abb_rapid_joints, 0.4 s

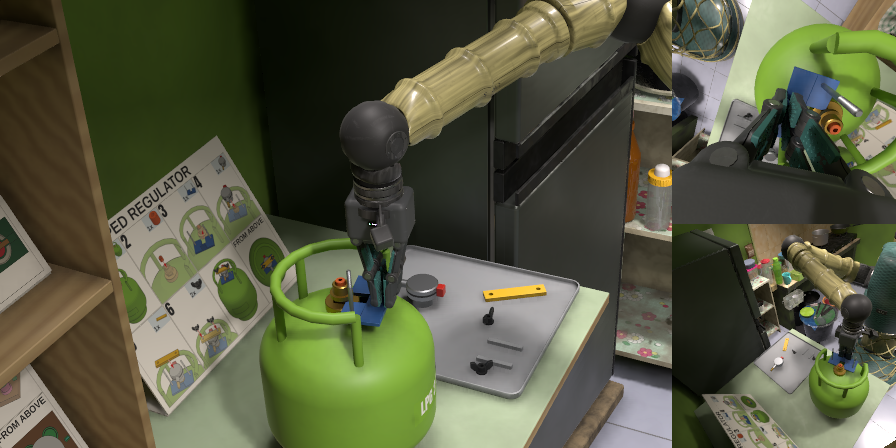R joints 126 25 71 99 122 84 -33, 682 21 292, -1 -1 -100, 99 17 -1, 6. Torso joints 492. Camera 131 1133 1167, 41 -74 -53, -89 -45 -7
MoveAbsJ [126.4,24.6,70.9,99.3,122.5,83.8,-32.8], vmax, fine, tool0;
g_MoveTo 5.7;
Set_torso [492.5];

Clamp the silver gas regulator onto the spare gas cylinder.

MoveAbsJ [126.1,24.0,70.8,97.8,122.3,84.1,-33.6], vmax, fine, tool0;
g_MoveTo 0.0;
